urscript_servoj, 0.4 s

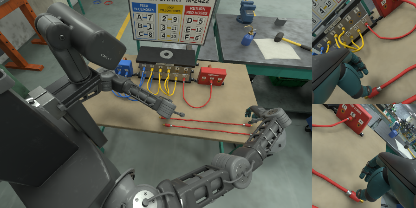R joints 69 35 -47 29 81 -59 -51, 741 -454 881, 5 -5 -100, 86 51 2, 28, tips 15 25 125, 24 68 125, 7 69 125, -10 40 66. L joints 75 8 -91 95 41 -108 111, 496 -34 880, -1 8 -100, -87 -50 -2, 29, tips 15 -25 124, 24 -69 125, 6 -68 125, -10 -40 67. Torso joints 306. Base. Camera 66 -278 1652, 46 35 -82, 59 -80 0
servoj([1.2035, 0.6078, -0.8275, 0.5107, 1.4222, -1.0353, -0.8862]) # right
rq_move(180) # right
set_thumb([0.015, 0.025, 0.125]) # right
set_index([0.024, 0.068, 0.125]) # right
set_middle([0.007, 0.069, 0.125]) # right
set_ring([-0.010, 0.040, 0.066]) # right
servoj([1.3056, 0.1318, -1.5948, 1.6526, 0.7215, -1.8861, 1.9430]) # left
rq_move(179) # left
set_thumb([0.015, -0.025, 0.124]) # left
set_index([0.024, -0.069, 0.125]) # left
set_middle([0.006, -0.068, 0.125]) # left
set_ring([-0.010, -0.040, 0.067]) # left
set_torso([0.306])
set_base([0.000, 0.000, 0.0000])

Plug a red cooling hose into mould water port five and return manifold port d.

servoj([1.1258, 0.6021, -0.7902, 0.4837, 1.4442, -0.9779, -0.9580]) # right
rq_move(185) # right
set_thumb([0.015, 0.028, 0.125]) # right
set_index([0.024, 0.066, 0.125]) # right
set_middle([0.007, 0.066, 0.125]) # right
servoj([1.2349, 0.1061, -1.6443, 1.6176, 0.6635, -1.8433, 1.9744]) # left
rq_move(183) # left
set_thumb([0.015, -0.027, 0.124]) # left
set_index([0.024, -0.066, 0.125]) # left
set_middle([0.006, -0.066, 0.125]) # left
